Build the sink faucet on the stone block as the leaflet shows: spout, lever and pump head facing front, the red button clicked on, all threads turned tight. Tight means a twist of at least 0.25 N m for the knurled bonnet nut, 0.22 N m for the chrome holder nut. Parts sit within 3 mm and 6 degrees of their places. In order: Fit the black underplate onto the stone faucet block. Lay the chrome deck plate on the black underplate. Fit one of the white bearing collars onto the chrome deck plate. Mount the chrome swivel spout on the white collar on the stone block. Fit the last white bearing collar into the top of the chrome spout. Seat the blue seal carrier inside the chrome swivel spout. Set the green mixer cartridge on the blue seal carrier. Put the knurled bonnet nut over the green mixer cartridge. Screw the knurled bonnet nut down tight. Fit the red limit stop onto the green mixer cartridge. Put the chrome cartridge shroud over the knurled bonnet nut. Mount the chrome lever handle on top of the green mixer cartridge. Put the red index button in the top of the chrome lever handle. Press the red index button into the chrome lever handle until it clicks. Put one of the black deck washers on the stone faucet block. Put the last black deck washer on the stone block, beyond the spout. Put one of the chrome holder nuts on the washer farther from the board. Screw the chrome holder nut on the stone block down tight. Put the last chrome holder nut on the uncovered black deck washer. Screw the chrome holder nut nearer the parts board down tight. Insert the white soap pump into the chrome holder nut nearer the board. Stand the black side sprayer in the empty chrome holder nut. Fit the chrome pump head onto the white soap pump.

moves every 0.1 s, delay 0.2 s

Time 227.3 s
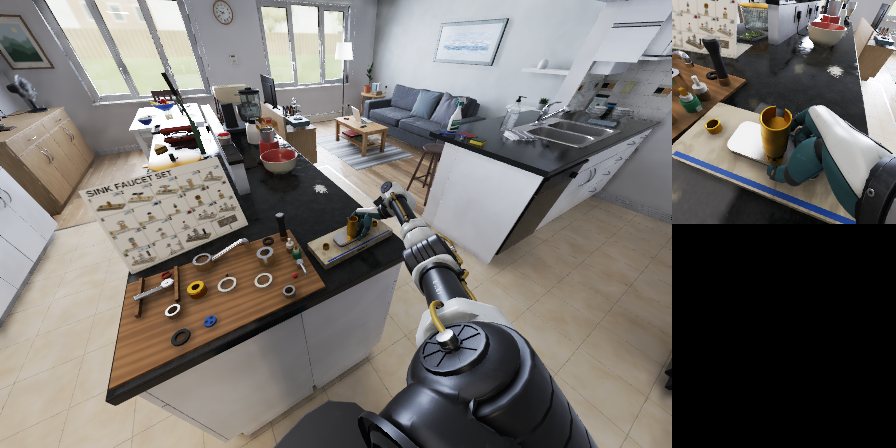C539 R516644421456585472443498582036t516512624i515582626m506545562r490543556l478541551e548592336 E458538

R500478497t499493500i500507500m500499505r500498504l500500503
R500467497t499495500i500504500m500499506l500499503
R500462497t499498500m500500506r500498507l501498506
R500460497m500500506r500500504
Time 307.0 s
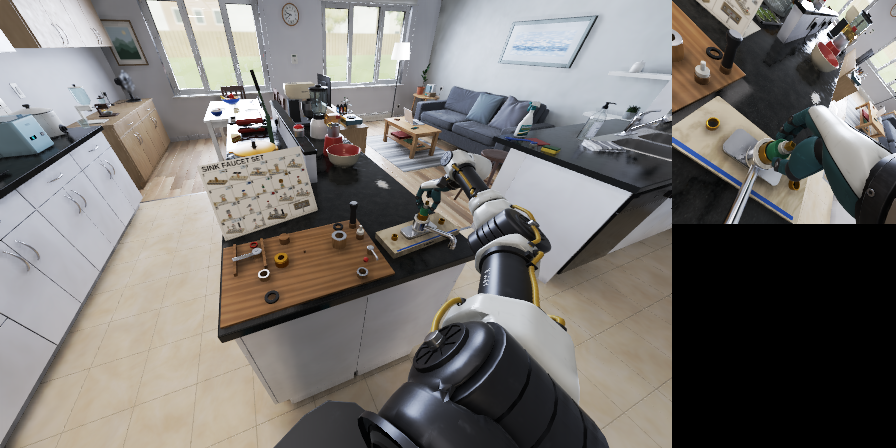C539 R581619428501600500448500585024t514525624i524564625m507565625r490543556l478542551e576571330 E458538

R499500497500493500500
R500500497500492500500
R497501497499492500500
R496501496499493499500e468483522
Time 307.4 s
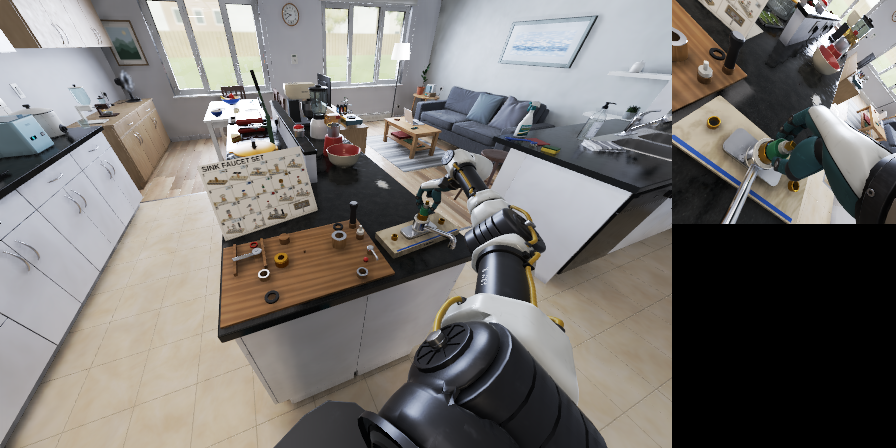C539 R582619428500600501444499583024t515525624i524565625m506566625r490543556l478542551e573572332 E458538

R494501495499495499500e475483517
hold
R497499495500499500500
R497497495
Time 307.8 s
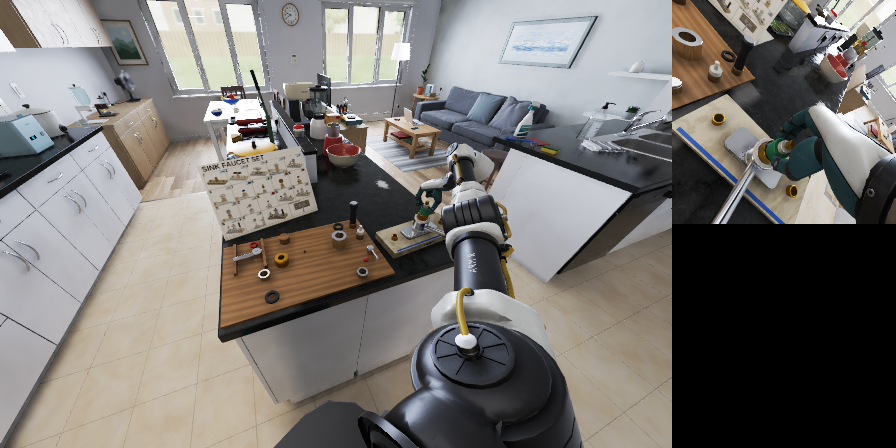C539 R581620428500600500437500578024t515526624i524565625m506566625r490543556l478542551e562567340 E458538

hold
hold
hold
R497498495
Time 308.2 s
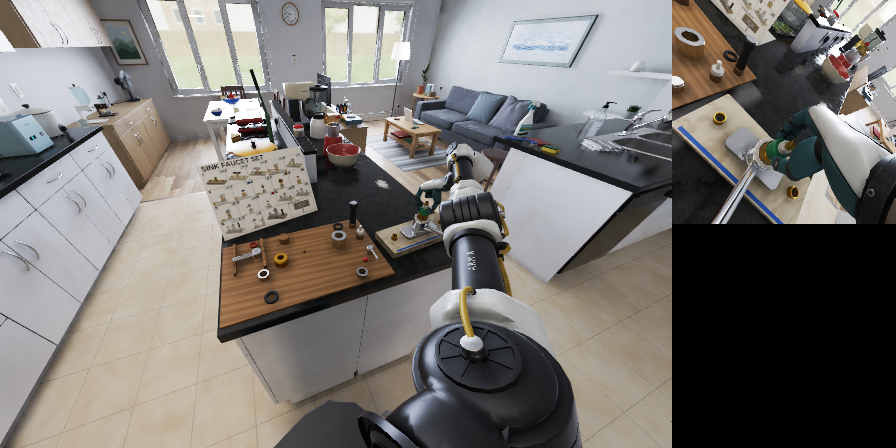C539 R581620428500600500437500577024t515526624i524565625m506566625r490543556l478542551e561566340 E458538

Re497496502
hold
R496498495
hold
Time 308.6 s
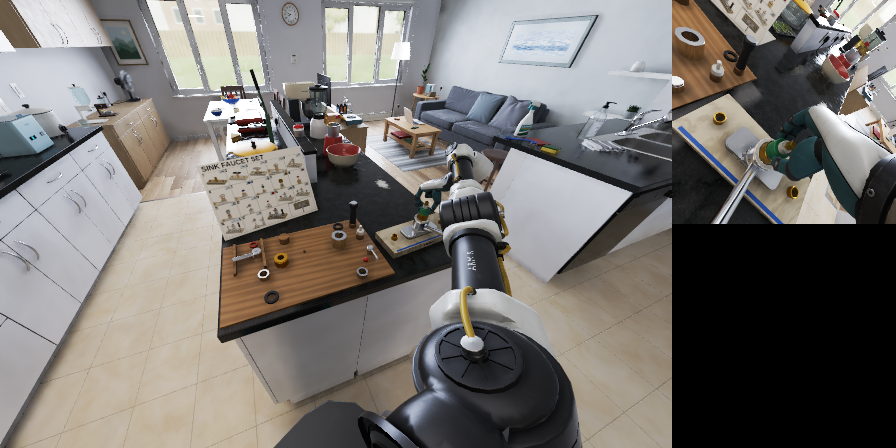C539 R581620428500600500437500577024t515526624i524565625m506566625r490543556l478542551e560565340 E458538

hold
R497500495e503505498
R497503495e505508497
R497504495e505509496
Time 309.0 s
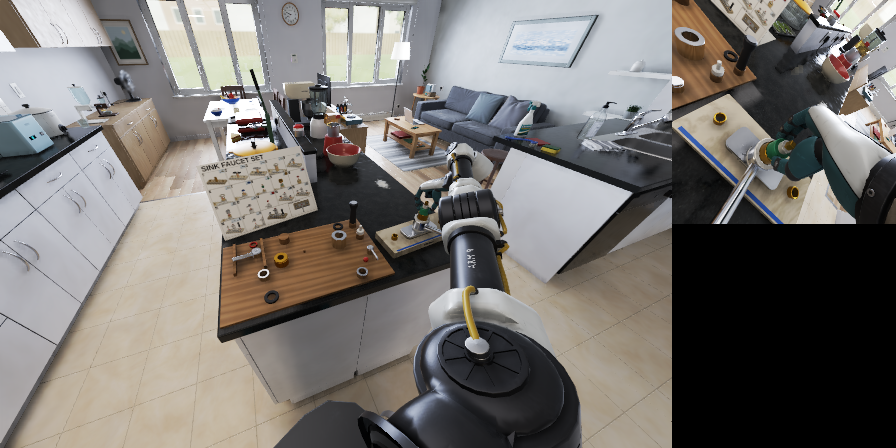C539 R581620428500600500437500577024t515526624i524565625m506566625r490543556l478542551e560565340 E458538

R496504495e504508497
Rt503522493m500490496
hold
hold
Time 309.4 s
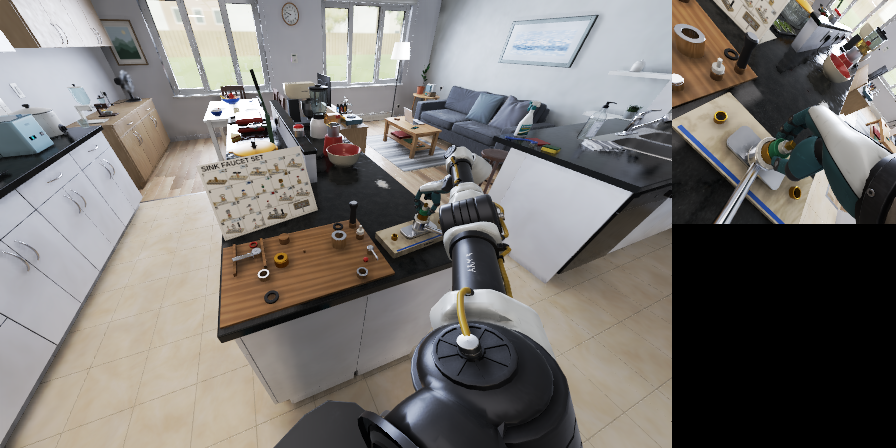C539 R581622428500600500437500577024t515525624i524565625m506566625r490543556l478542551e562568339 E458538

Rt501512497i499494498m500495498
Rt499500500i500501500m499500500
Rt500498500i500502500m500502500
Rt500496500i500504500m500504500
Rt500492500i500511500m500511500r500499502l500499501
Rt500492500m500510500r500500504l501498505
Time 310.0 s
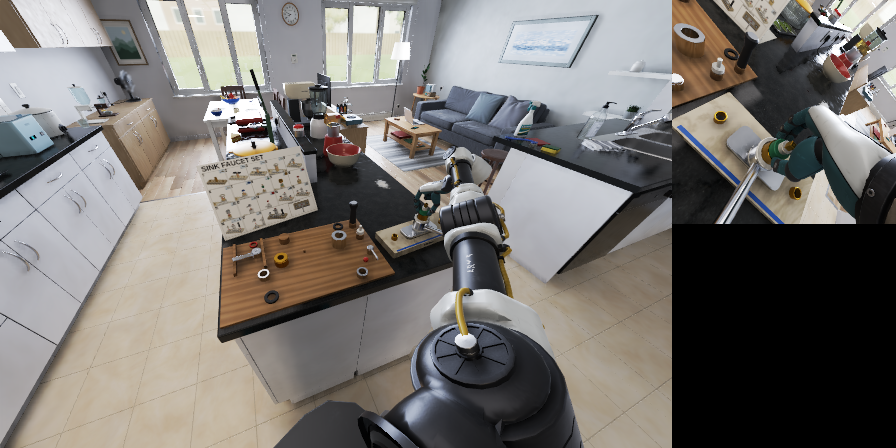C539 R581622428500600500437500577028t515523624i524566625m506566625r490543556l478542551e562568339 E458538

Rt500496500i500506500m500506500r500499504l500499504
Rr500498506l501498504
Rt500502500r500498505l501499504
Rr500500503l501499504
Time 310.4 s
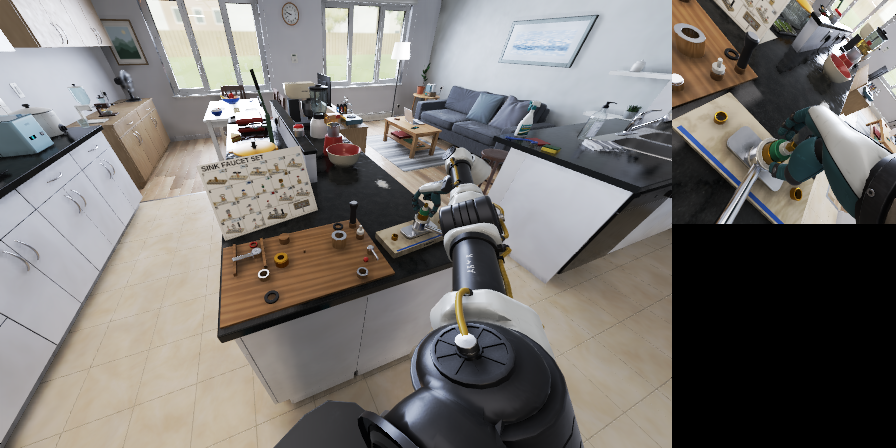C539 R581623428500600500436500577046t515516624i524576625m506577625r490542559l478540554e562568339 E458538

Rr500500502
Rr500500502
Rl500500501
hold
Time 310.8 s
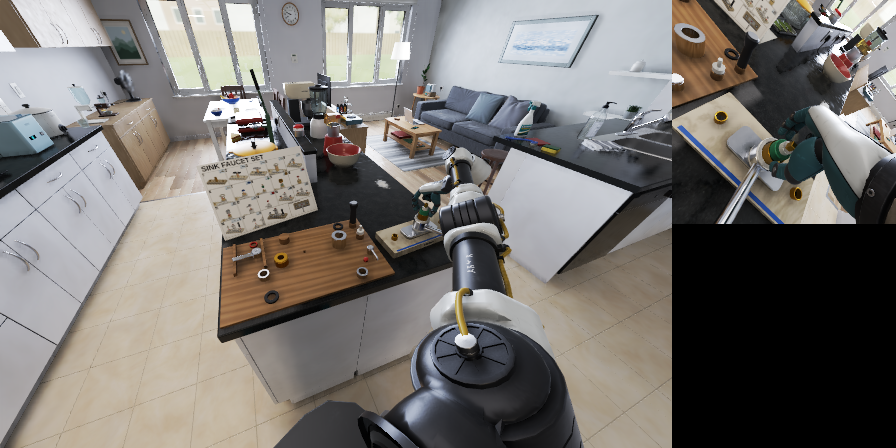C539 R581623428500600500436500577044t515517624i524576625m506577625r490541565l479539559e562568339 E458538

R497498494
R500496495500502500500t500488500i500512500m500512500e507505495
R501494496501504499500e518512488
R500492496501505499500
R497492494500506500500
R496486494500505501500
